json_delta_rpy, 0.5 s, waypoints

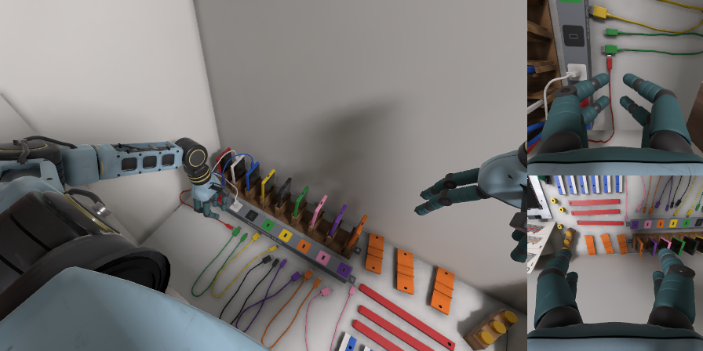R 452 -109 427, 0 0 -100, 0 100 0, 112, tips 19 -66 131, 19 66 131, -19 66 131, -19 -66 131. L 364 400 104, -2 -21 -98, -100 -5 3, 17, tips 19 18 130, 19 -15 130, -19 -16 130, -19 15 130. Base. Camera 115 45 772, 52 36 -78, 57 -82 0

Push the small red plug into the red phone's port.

{"right": {"position": {"x": 0.7, "y": 0.1, "z": -0.3}, "rotation": {"roll": 0.0, "pitch": -0.1, "yaw": 0.0}}, "left": {"position": {"x": -12.6, "y": -21.2, "z": -17.5}, "rotation": {"roll": -28.4, "pitch": -1.0, "yaw": 8.8}, "grip": 0.20, "thumb": {"thumb_x": 0.0, "thumb_y": 1.0, "thumb_z": 1.1}, "index": {"index_x": 0.0, "index_y": -4.2, "index_z": 0.7}, "middle": {"middle_x": 0.0, "middle_y": -3.6, "middle_z": 0.7}, "ring": {"ring_x": 0.0, "ring_y": 4.3, "ring_z": 1.3}}}
